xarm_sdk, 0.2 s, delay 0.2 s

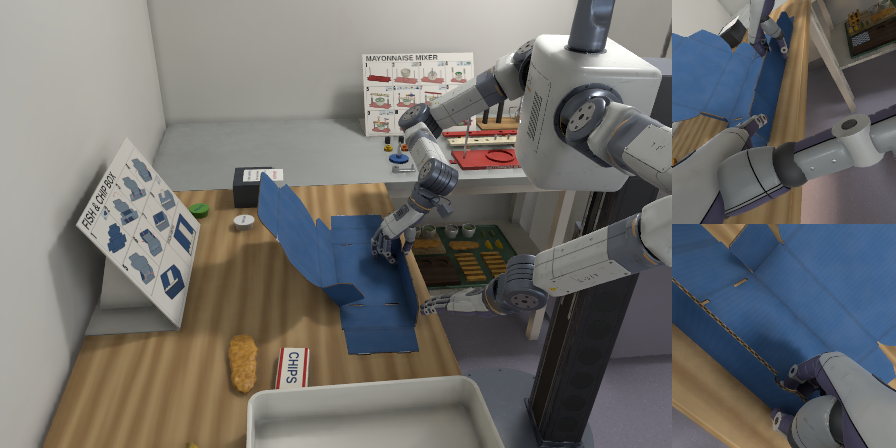R 388 37 19, -12 -5 -99, 97 22 -13, 0, tips 18 48 121, 24 61 122, 5 59 120, -12 100 122, -28 99 105. L 270 344 50, -1 2 -100, -62 78 2, 96, tips 122 -1 32, 27 -143 97, 4 -153 102, -18 -145 98, -40 -123 85. Base. Camera 498 1186 797, 4 -86 -51, -100 -5 1
right.set_servo_cartesian([388.0, 36.9, 19.4, -172.6, 1.4, 103.2])
right.set_gripper_position(0)
right.move_thumb(17.9, 47.6, 121.4)
right.move_index(23.6, 60.8, 122.3)
right.move_middle(5.1, 59.3, 120.0)
right.move_ring(-12.3, 100.3, 121.8)
right.move_little(-27.6, 98.7, 105.3)
left.set_servo_cartesian([270.0, 343.7, 49.5, 179.0, 0.3, -141.4])
left.set_gripper_position(850)
left.move_thumb(122.0, -0.8, 31.9)
left.move_index(26.6, -143.3, 97.1)
left.move_middle(4.1, -153.2, 102.1)
left.move_ring(-17.7, -144.8, 97.8)
left.move_little(-39.8, -123.1, 84.9)
base.move(0.0, 0.0, 0.0)

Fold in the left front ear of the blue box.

right.set_servo_cartesian([383.7, 35.8, 7.1, -168.1, -0.1, 103.4])
right.move_thumb(19.9, 74.4, 105.0)
right.move_index(21.5, 47.1, 116.6)
right.move_middle(4.9, 47.7, 113.8)
right.move_ring(-11.6, 95.0, 124.0)
right.move_little(-27.7, 99.6, 105.0)
left.set_servo_cartesian([313.3, 333.4, 15.7, 178.3, -0.1, -147.4])
left.move_thumb(121.6, -0.2, 31.7)
left.move_index(26.7, -142.8, 97.3)
left.move_middle(4.1, -153.5, 101.5)
left.move_ring(-17.7, -144.3, 97.8)
left.move_little(-39.9, -123.1, 84.9)
